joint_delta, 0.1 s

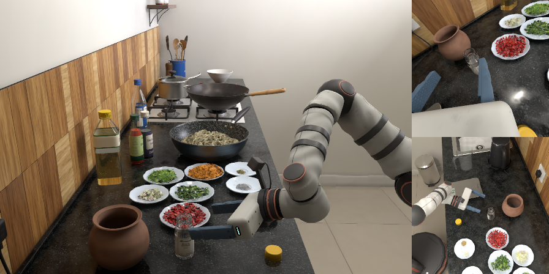R joints -13 132 115 -128 81 117, 403 -476 118, 33 -88 -34, -94 -35 0, 96. Torso joints 675. Camera 933 41 550, -65 -68 -33, -72 69 0

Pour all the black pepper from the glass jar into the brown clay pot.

R585538498631482417500
